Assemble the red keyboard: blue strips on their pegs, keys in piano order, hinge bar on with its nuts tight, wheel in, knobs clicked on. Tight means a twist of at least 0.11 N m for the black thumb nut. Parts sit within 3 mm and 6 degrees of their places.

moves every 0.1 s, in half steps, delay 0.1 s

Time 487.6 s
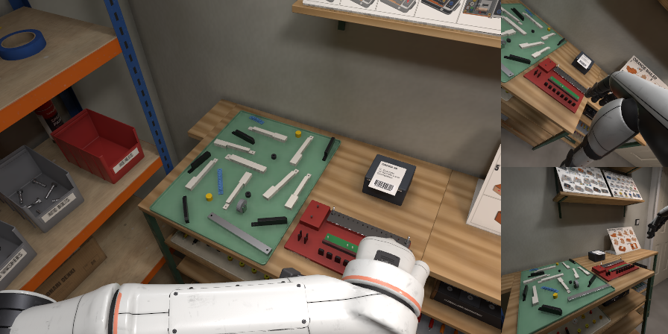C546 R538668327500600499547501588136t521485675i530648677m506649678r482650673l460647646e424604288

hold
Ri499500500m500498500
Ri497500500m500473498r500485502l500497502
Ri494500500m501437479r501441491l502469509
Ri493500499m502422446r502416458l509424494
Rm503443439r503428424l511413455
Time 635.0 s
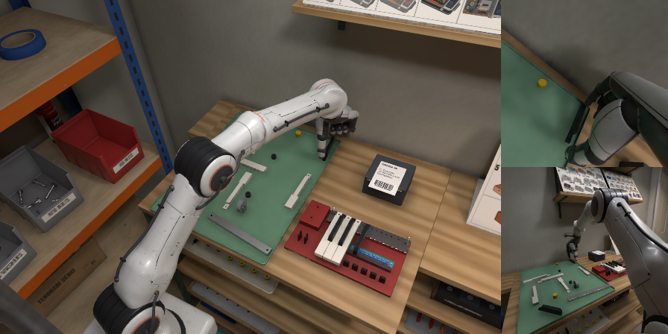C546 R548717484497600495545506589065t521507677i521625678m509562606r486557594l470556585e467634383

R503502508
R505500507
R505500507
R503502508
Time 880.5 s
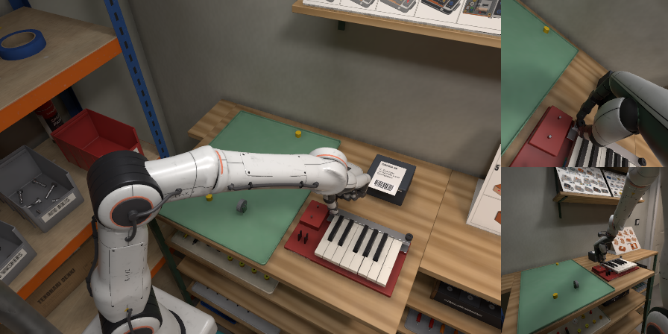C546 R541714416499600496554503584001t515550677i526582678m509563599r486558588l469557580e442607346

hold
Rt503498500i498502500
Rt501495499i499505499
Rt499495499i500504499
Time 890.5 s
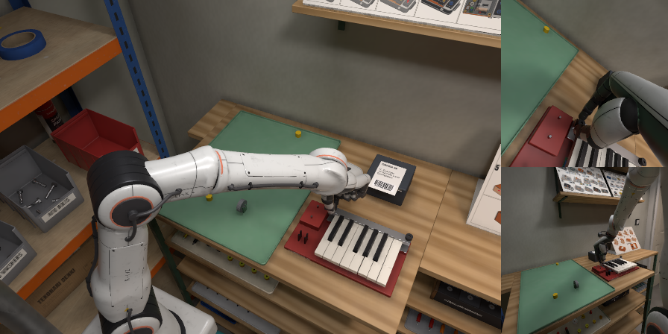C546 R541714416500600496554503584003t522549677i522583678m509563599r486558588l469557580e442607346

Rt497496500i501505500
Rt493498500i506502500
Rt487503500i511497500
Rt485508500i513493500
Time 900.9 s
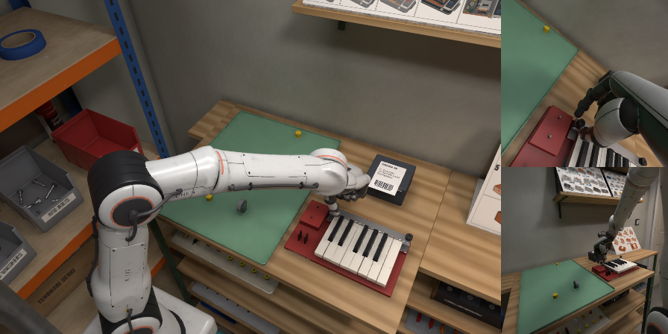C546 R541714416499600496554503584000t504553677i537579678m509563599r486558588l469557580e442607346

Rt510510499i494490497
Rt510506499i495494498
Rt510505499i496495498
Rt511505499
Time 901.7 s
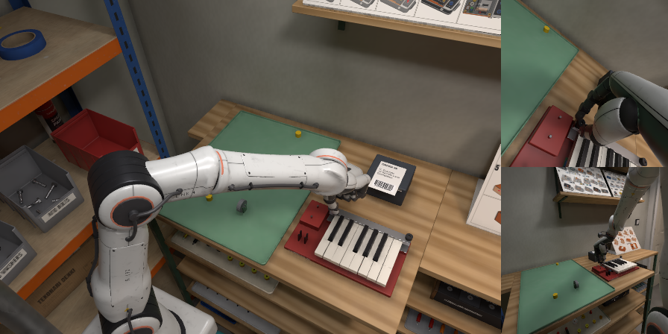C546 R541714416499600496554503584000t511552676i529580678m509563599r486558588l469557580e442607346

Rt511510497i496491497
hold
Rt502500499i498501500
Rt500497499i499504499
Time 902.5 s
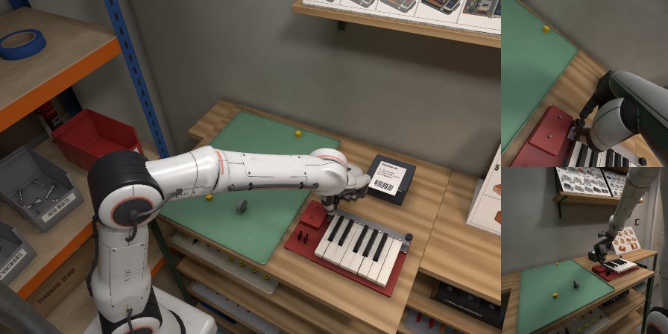C546 R541714416499600496554503584008t518545676i524587678m509563599r486558588l469557580e442607346

Rt487509500i512492500
Rt495509500i506492500
Rt503510500i499491499
Rt509510499i495489497
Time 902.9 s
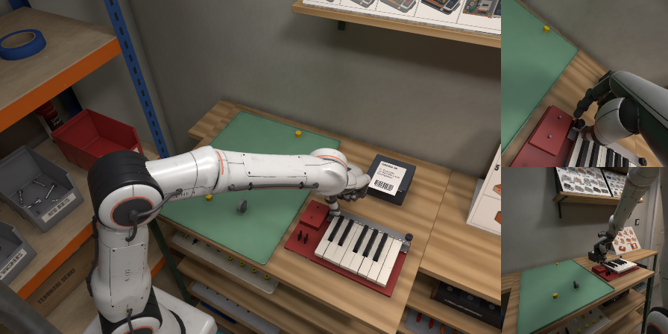C546 R541714416499600496554503584000t504555676i538578678m509563599r486558588l469557580e442607346

Rt511506500i495493498
hold
Rt510505499i496496498
Rt510505498i496495497
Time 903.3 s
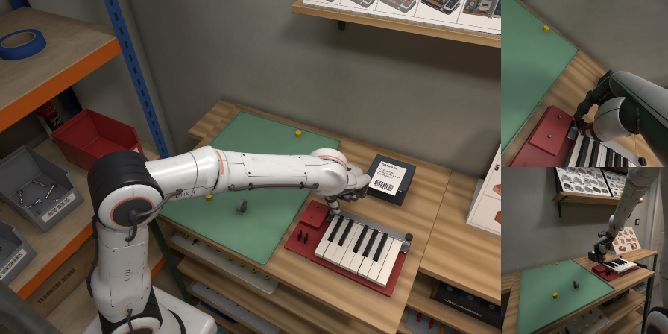C546 R541714415500600496554503584000t508556677i534576678m509563599r486558588l469557580e442607346

Rt511506498i495495497
Rt512507497i495494497
Rt512508497i494493497
Rt512509497i495492497
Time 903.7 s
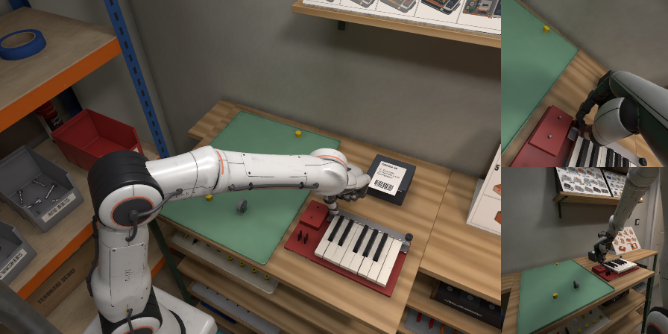C546 R541714416499600496554503584000t512551677i528580678m509563599r486558588l469557580e442607346

Rt511511497
Rt505500500i498501500
Rt503498500i499503500
Rt501496499i499505499
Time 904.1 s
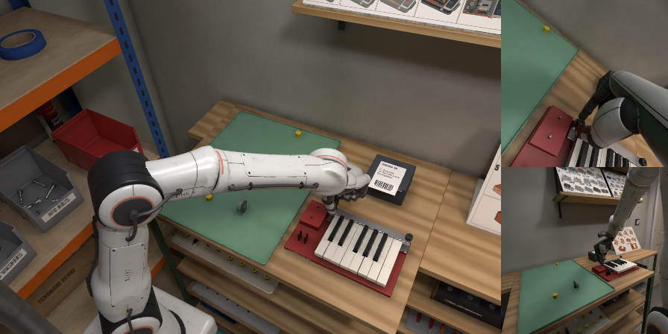C546 R541714416500600496554503584003t519549677i523583678m509563599r486558588l469557580e442607346

Rt499497499i502504499
Rt493499500i507501500
Rt487504500i512496500
Rt485508500i513492500
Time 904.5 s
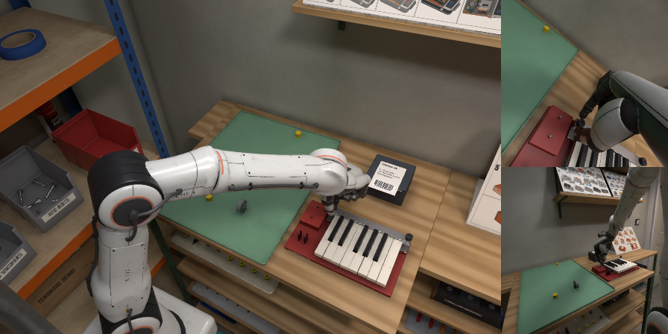C546 R541714416499600496554503584007t513546677i530586678m509563599r486558588l469557580e442607346

Rt490509500i508492500
Rt499509499i501492499
Rt508510499i496490498
Rt510510499i494489497
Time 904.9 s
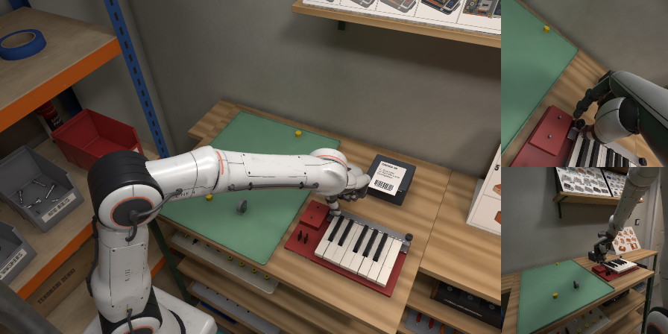C546 R541714416499600496554503584000t505556676i536577677m509563599r486558588l469557580e442607346

Rt510506500i496494499
Ri496495498
Rt510505499i496495497
Rt512505498i496495497
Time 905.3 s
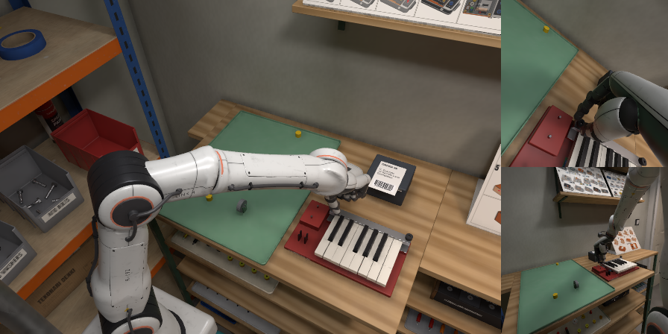C546 R541714416499600496554503584000t507556677i533576678m509563599r486558588l469557580e442607346

Rt513506498i495494497
Rt513507497i495494497
Rt513509497i495493497
R500500498i496491496
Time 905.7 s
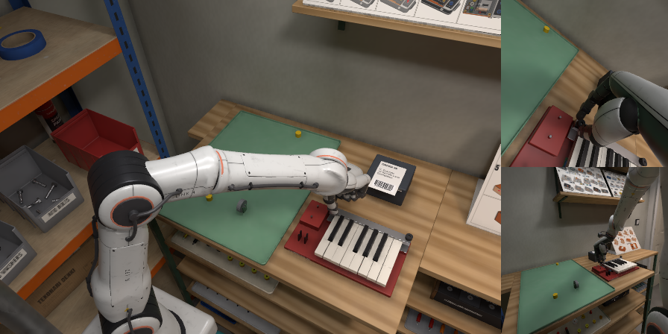C546 R541714416499600496554503584001t515550677i526581678m509563599r486558588l469557580e442607346

Rt509511497
Rt503499499i498502499
Rt500496499i499504500
Ri500505500
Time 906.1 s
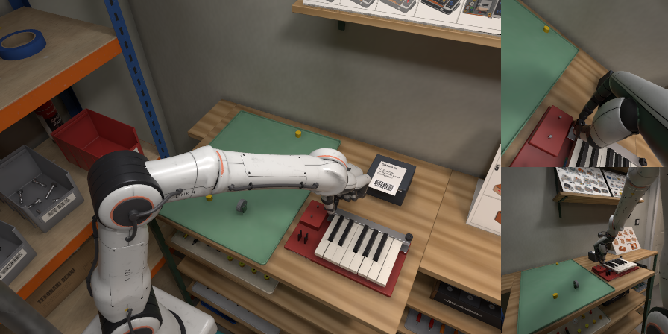C546 R541714416499600496554503584004t521548677i522584678m509563599r486558588l469557580e442607346

Rt494498500i505502500
Rt488502500i510498500
Rt485507500i514494500
Rt488509500i511492500
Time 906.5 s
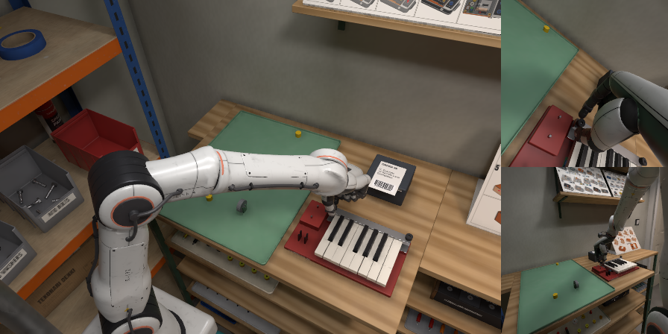C546 R541714415499600496554503584006t512546676i530585678m509563599r486558588l469557580e442607346

Rt496509500i504492499
Rt504510499i497490498
Rt509511499i494489497
Rt510506500i495494499
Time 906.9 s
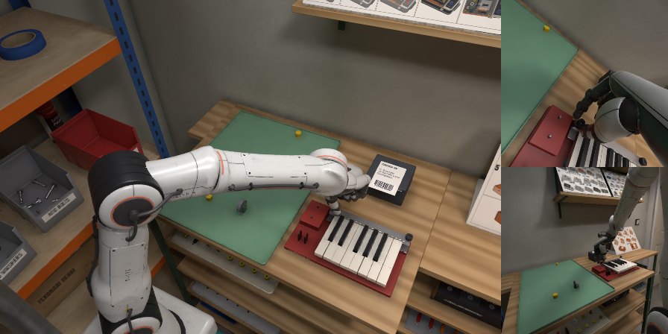C546 R541714415499600496554503584000t506556676i535575677m509563599r486558588l469557580e442607346

Rt510505500
Ri497495498
Rt510506498i496495497
Rt511506497i495494496
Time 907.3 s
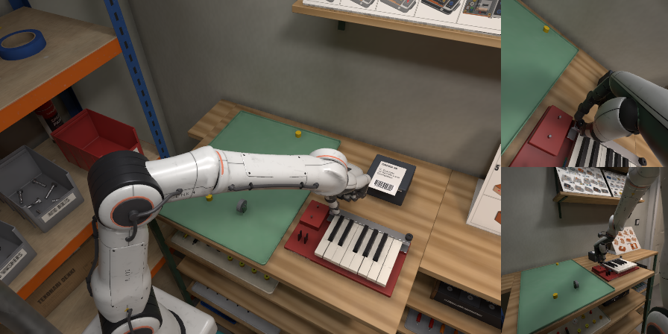C546 R541714416500600496554503584000t509554677i533577678m509563599r486558588l469557580e442607346

Rt512507497i495494497
Rt512508497i495493497
Rt512510497i496492497
hold
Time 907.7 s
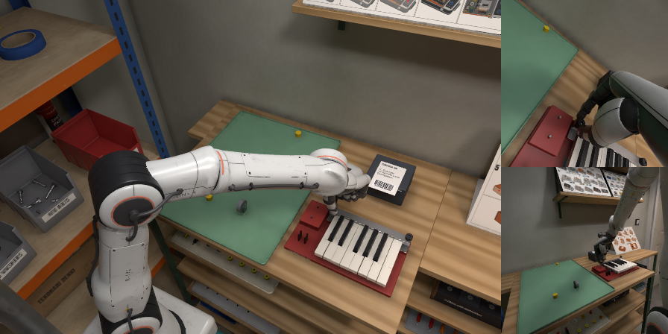C546 R541714416499600496554503584001t515550677i526581678m509563599r486558588l469557580e442607346

Rt505500500i498501500
Rt502497500i498504500
Rt501496499i499505499
Rt497497499i502503499
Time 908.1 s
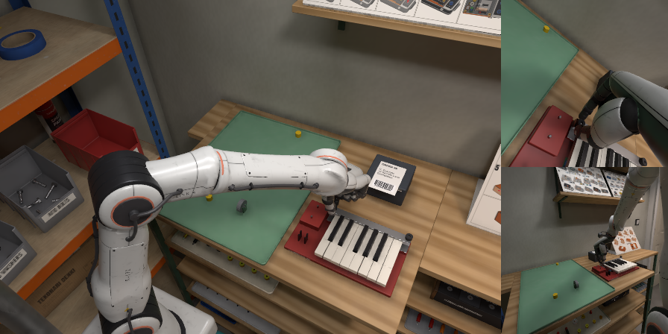C546 R541714416499600496554503584005t520548677i522585678m509563599r486558588l469557580e442607346

Rt491500500i508500500
Rt486505500i513495500
Rt486509500i513492500
Rt493509500i507492500
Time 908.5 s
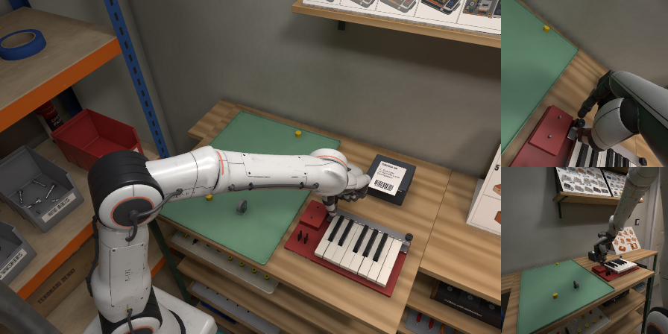C546 R541714416499600496554503584004t509548677i533584678m509563599r486558588l469557580e442607346

Rt502509499i500492499
Rt508510499i495490498
Rt509510499i494490497
Rt510505500i496494498
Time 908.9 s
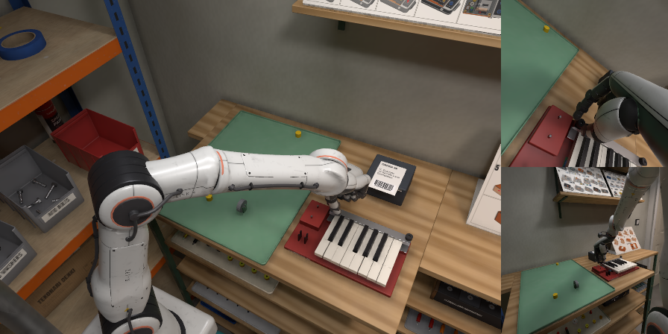C546 R541714415499600496554503584000t507556676i535575678m509563599r486558588l469557580e442607346

Rt510505499i497495498
Rt511505498i496495497
Rt511506498i495495497
Rt512506498i494494497
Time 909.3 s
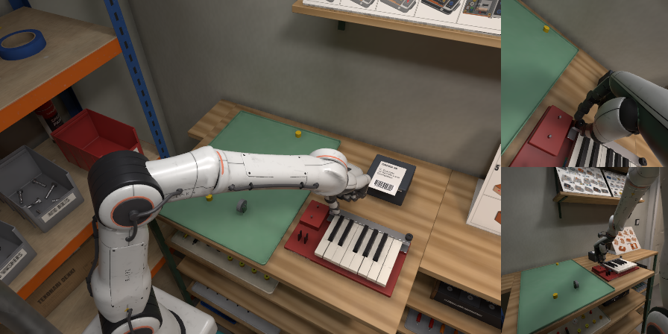C546 R541714416499600496554503584000t509554676i532578678m509563599r486558588l469557580e442607346

Rt513508498i495493497
Rt512509497i495492497
Rt511510496
Rt509511496
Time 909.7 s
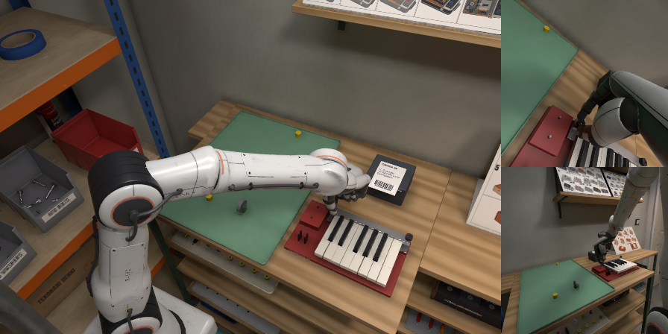C546 R541714416499600496554503584001t516550677i524582678m509563599r486558588l469557580e442607346

Rt504498500i499503500
Rt501496500i499505500
Rt499496500i500505500
Rt493498500i505502500
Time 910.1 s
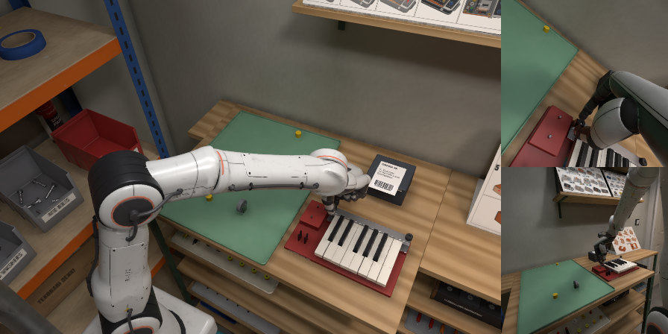C546 R541714416499600496554503584006t520547677i522585678m509563599r486558588l469557580e442607346

Rt487503500i511497500
Rt486508500i514493500
Rt490510499i510491499
Rt498509500i503492499
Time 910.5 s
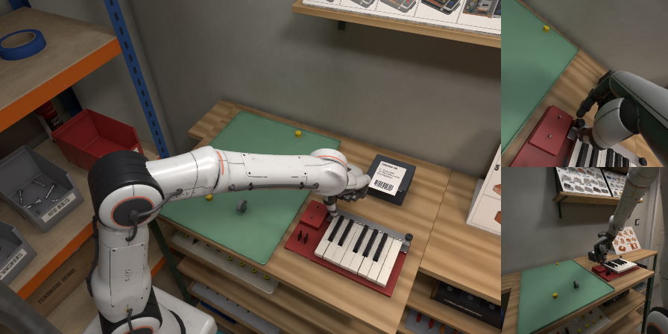C546 R541714416499600496554503584001t506550677i535582678m509563599r486558588l469557580e442607346

Rt506510499i497491498
Rt509510499i494490497
Rt510506499i495494498
Rt510505499
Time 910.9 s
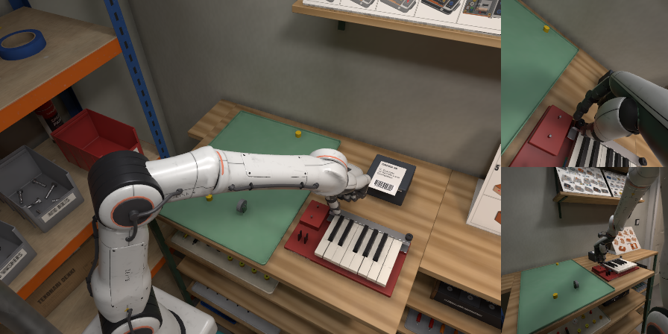C546 R541714415499600496554503584000t507557676i534576678m509563599r486558588l469557580e442607346

Ri497495498
Rt511505498i496495497
Rt512506498i495495497
Rt513507498i494494497
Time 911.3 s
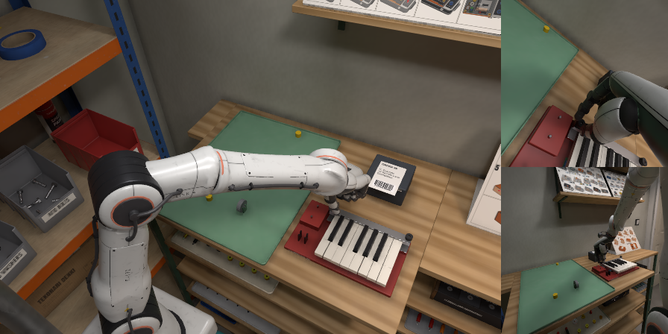C546 R541714416499600496554503584000t510553676i530579678m509563599r486558588l469557580e442607346

Rt513508498i495493497
Rt512510497i496492497
Rt510511496
Rt504499499i498501500
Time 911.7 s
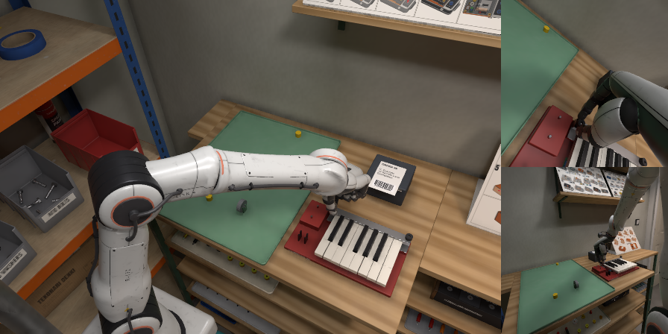C546 R541714416499600496554503584001t518550677i524582678m509563599r486558588l469557580e442607346

Rt502496500i499504500
Rt501496500i499505500
Rt496497500i503503500
Rt490501500i509499500
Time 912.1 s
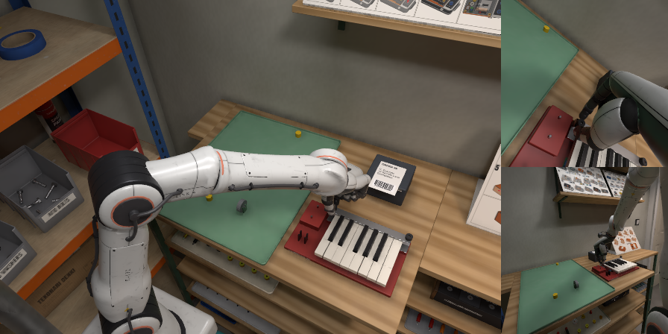C546 R541714416499600496554503584007t520546677i522586678m509563599r486558588l469557580e442607346

Rt485506500i513494500
Rt487509500i512492500
Rt494509499i506492499
Rt503510499i499491498
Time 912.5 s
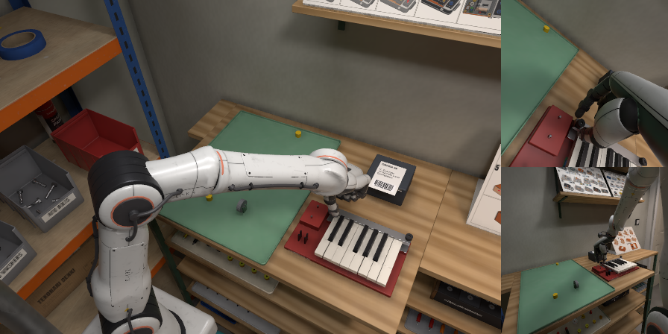C546 R541714416499600496554503584000t504552677i537580678m509563599r486558588l469557580e442607346

Rt509511499i495490497
Rt511506500i495493498
hold
Rt510505499i496495498
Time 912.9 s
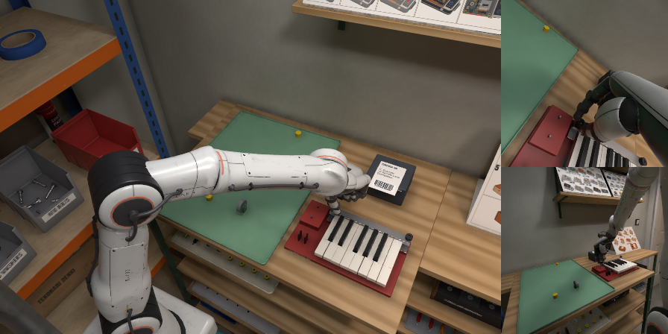C546 R541714415499600496554503584000t507556677i534576678m509563599r486558588l469557580e442607346

Rt511505498i496495497
Rt512506498i495495497
Rt512507498i494494497
Rt512508497i494493497
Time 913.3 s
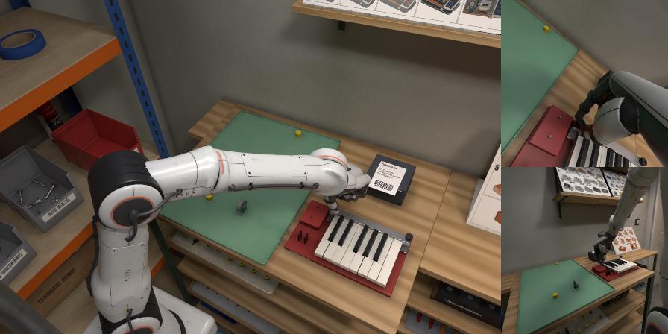C546 R541714416499600496554503584000t511553676i530579678m509563599r486558588l469557580e442607346

Rt512509497i495492497
Rt511511496
Rt504501500i498501500
Rt501498499i499503499
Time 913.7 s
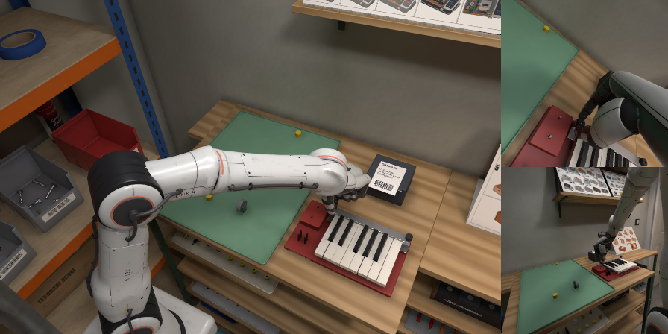C546 R542714416500600496554503584002t521549677i523583678m509563599r486558588l469557580e442607346

Rt499496499i499505499
Rt497497499i501504499
Rt492499500i507501500
Rt486504500i512496500
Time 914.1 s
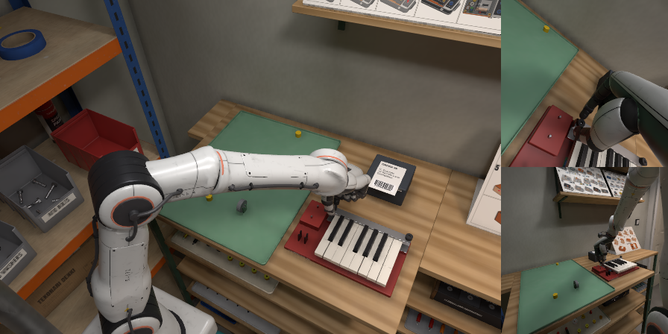C546 R541714416499600496554503584008t519546676i523587677m509563599r486558588l469557580e442607346

Rt485509500i513492500
Rt491510500i509492500
Rt500510500i502492500
Rt508510499i496490498
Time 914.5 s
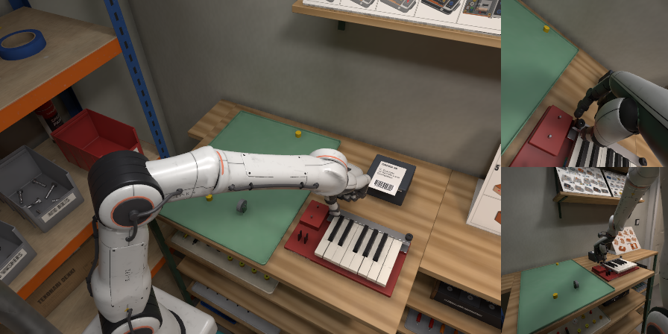C546 R541714416499600496554503584000t504554676i538579678m509563599r486558588l469557580e442607346

Rt510510499i494489497
Rt510505499i496494498
R498500500i496495498
Rt511504499i496495498
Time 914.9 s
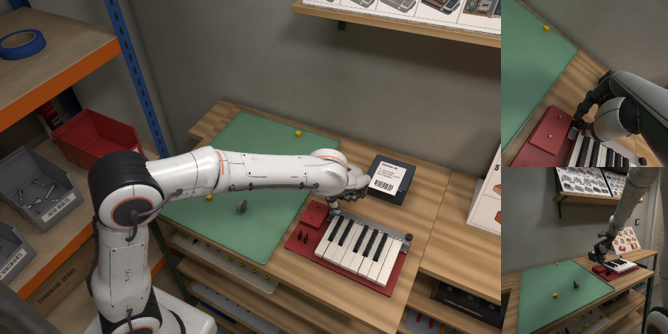C546 R541714415499600496554503584000t507556676i534575678m509563599r486558588l469557580e442607346

Rt511505498i495495497
Rt512506498i495495497
Rt513507498i495494497
Rt513509497i495493497
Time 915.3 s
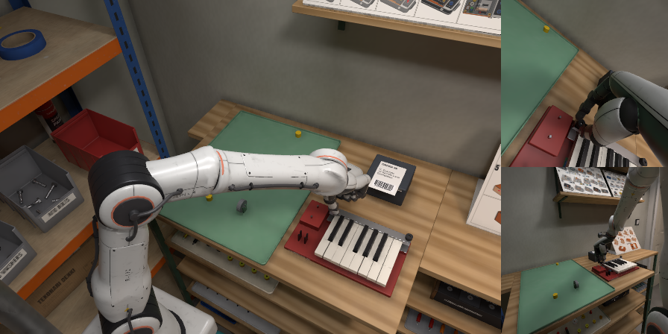C546 R541714416499600496554503584000t511552676i529579678m509563599r486558588l469557580e442607346

Rt512510497i496492497
Rt511511497
Rt505499500i498502500
Rt503496500i499505500
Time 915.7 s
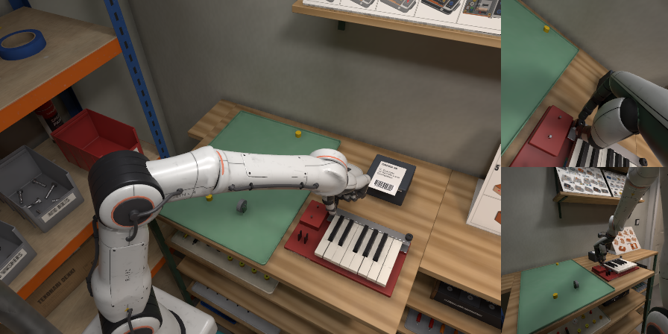C546 R541714416499600496554503584002t518549677i523582678m509563599r486558588l469557580e442607346

Rt501496500i500505500
Rt495498500i504503500
Rt489502500i510499500
Rt485507500i513494500
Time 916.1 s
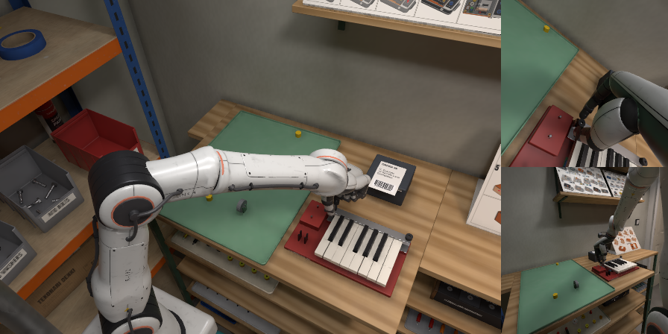C546 R541714416499600496554503584007t515546677i527586678m509563599r486558588l469557580e442607346

Rt488509500i512492500
Rt496509499i505491499
Rt505510499i498490498
Rt510510498i494489497
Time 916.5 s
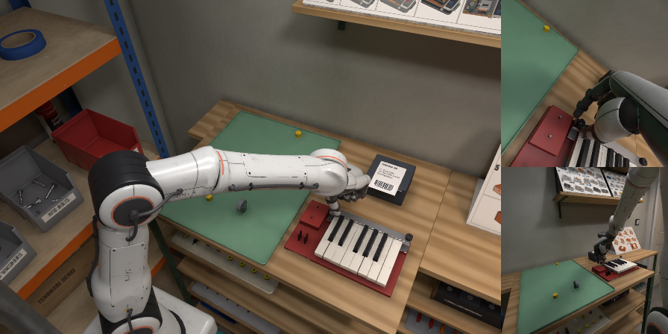C546 R541714416499600496554503584000t505555677i538577678m509563599r486558588l469557580e442607346

Rt511506500i495494498
Ri496495498
Rt510505499i496496498
Rt511505498i496496497
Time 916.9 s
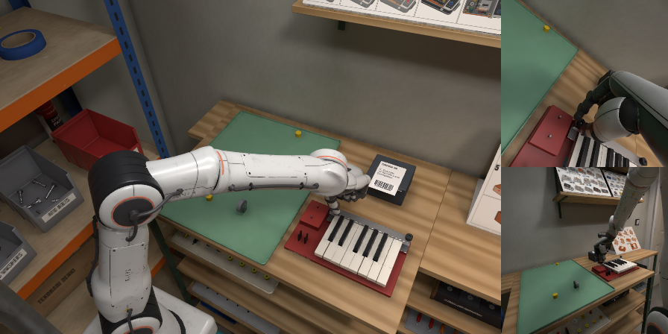C546 R541714416499600496554503584000t507556677i533576678m509563599r486558588l469557580e442607346

Rt512505498i495495497
Rt514506498i495495497
Rt514507497i495494497
Rt514509497i495493497
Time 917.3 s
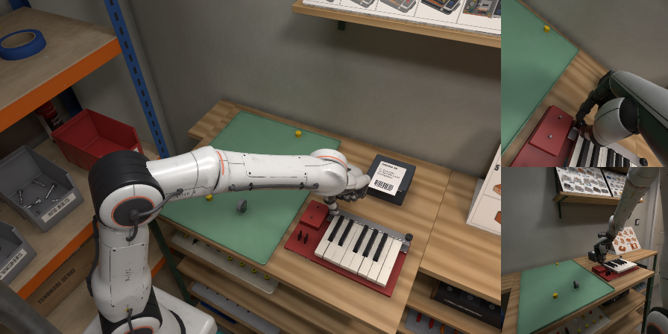C546 R541715416499600496554503584000t510552676i528580678m509563599r486558588l469557580e443607346

Rt513510497
Rt508510497i499491497
Rt506505499i500496499
Rt505498500i499503500
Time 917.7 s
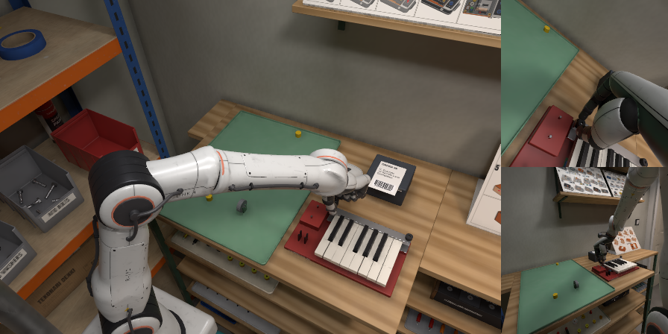C546 R541715416499600496553503584002t515549676i523582678m509563599r486558588l469557580e443607346

Rt505495500i499506500
hold
Rt501498500
Rt499499500i501501500
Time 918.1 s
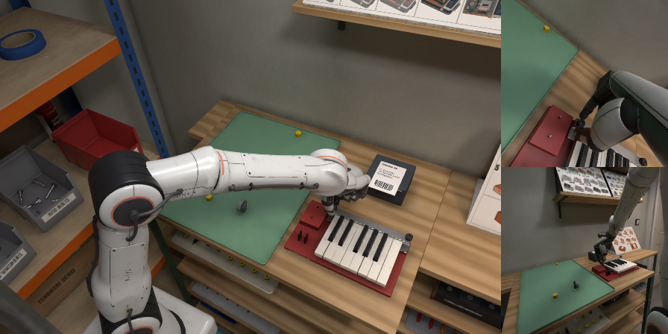C546 R541714416499600496554503584009t520545676i523587678m509563599r486558588l469557580e443607346

hold
Rt501500500i499500500m500500501
Ri499501500m499500503r500500503l500499502
Rr500498505l500500502
Rm499499505r500499505l501499504
Rt501504500i500497500m500499504l501499503
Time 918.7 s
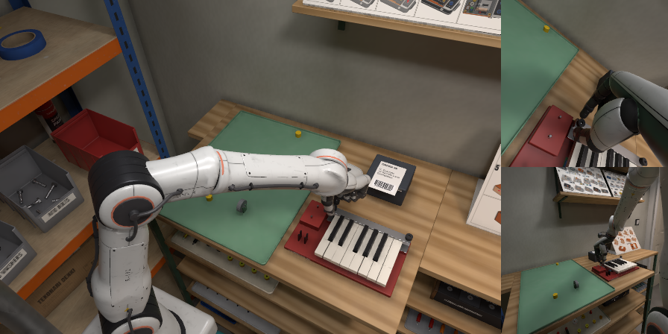C546 R541714416499600496554503584009t521545676i522588678m509562604r486557593l470556583e442607346

hold
hold
Rt500498500i500496500
hold
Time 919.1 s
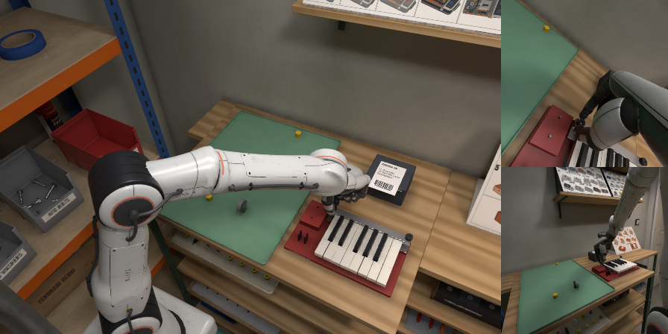C546 R541714416499600496554503584005t521547676i522585678m509562605r486557594l470555584e442607346

Rt500499500i500501500
Rt500504500i500498499m500500499r500500499
Rt501508499i501494498m500500496r500500496l500501497
Rt501508498i501493498l501501496
Rt501505498i501495498m500500495r500500496
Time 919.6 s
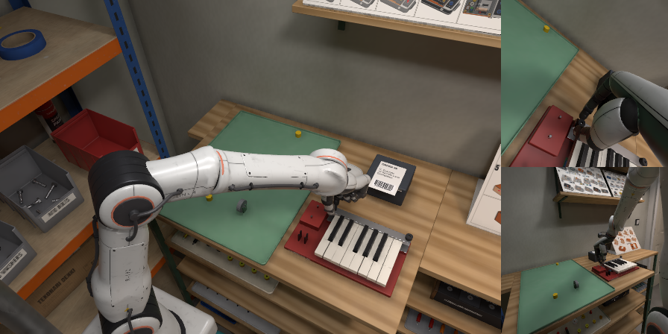C546 R541714416499600496554503584003t521548676i522583678m509562603r486557592l470556583e442607346

Rt501506498i501494498m500500495r500500496l501501496
Rr500500496
Rm500500496r499500496l500501497
Rt500507499m500500496r499501496l500501497
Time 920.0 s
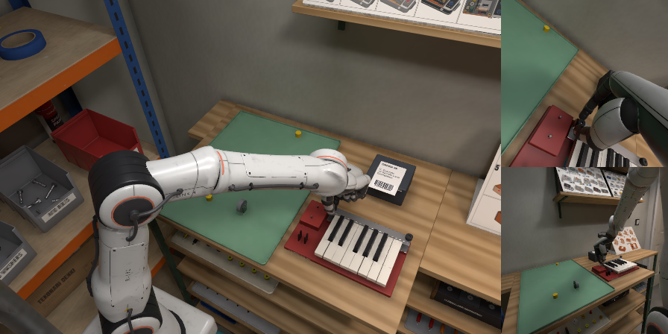C546 R541715416499600496554503584003t521548676i523583677m509562598r486557587l470557578e443607346

Rm500500496r500501496l500501497
Rm500500496r500501496l500501497
Ri501493498m500500496r500501497l500501497
Rt501507498m500501496r499501497
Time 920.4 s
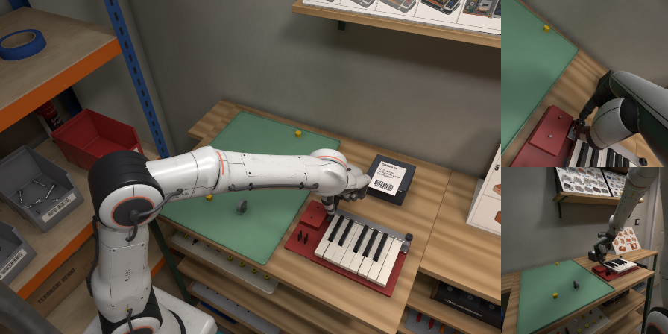C546 R541714416499600496554503584003t521549676i523583677m509563593r486558582l469558574e442607346

Rm500501497r499502498
Rt501508498m500501498
Rr500502499
Ri501492498r500502499
Rt501511497i501490497m500500501r500500501
Rt500502499i500499499m500500502r500499502l500500502
